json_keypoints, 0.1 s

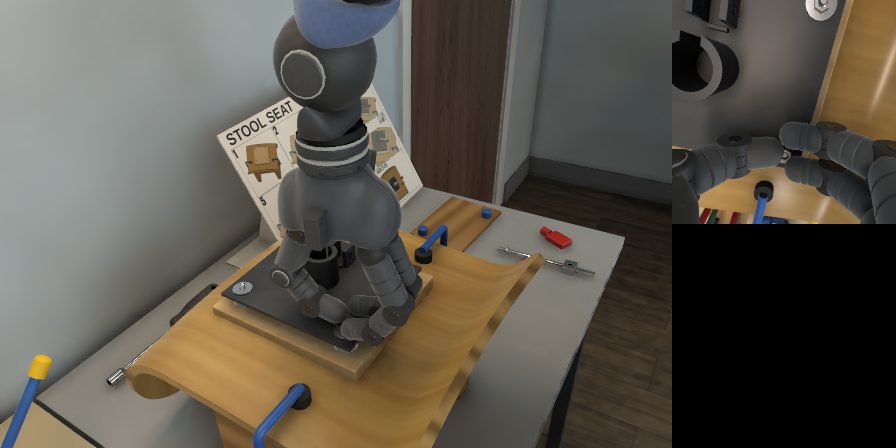R 489 -522 233, -1 0 -100, -75 67 1, 0, tips 0 -12 158, 15 6 158, -15 12 161. Base. Camera 601 -107 625, -21 -81 -54, -95 29 -7
{"arm": {"points": [490.6, -521.8, 352.8, 496.8, -528.9, 232.7, 481.9, -515.5, 232.9], "thumb": [0.0, -12.1, 158.4], "index": [15.2, 6.0, 157.8], "middle": [-15.2, 11.6, 160.7]}, "base": [0.0, 0.0, 0.000]}

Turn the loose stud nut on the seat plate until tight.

{"arm": {"points": [487.0, -520.7, 353.2, 489.8, -529.7, 233.1, 481.3, -511.1, 233.3], "thumb": [0.0, -6.6, 155.2], "index": [15.2, 5.7, 157.6], "middle": [-15.2, 6.5, 157.6]}, "base": [-0.1, 0.0, 0.000]}
